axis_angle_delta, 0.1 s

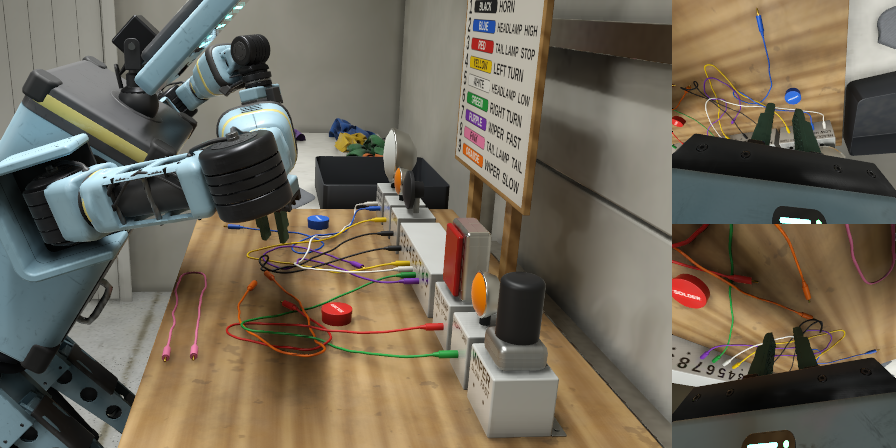R 378 -54 121, 16 31 -94, -88 47 0, 26. L 365 393 217, 23 -14 -96, 50 87 0, 26. Base. Camera 387 -1275 519, 8 95 -30, 100 -7 3

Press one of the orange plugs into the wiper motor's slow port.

right position: -2.8 1.7 -2.9; rotation: 0.02 -0.01 1.00 7.4
left position: 0.0 0.0 0.0
base: 0.0 0.0 0.0
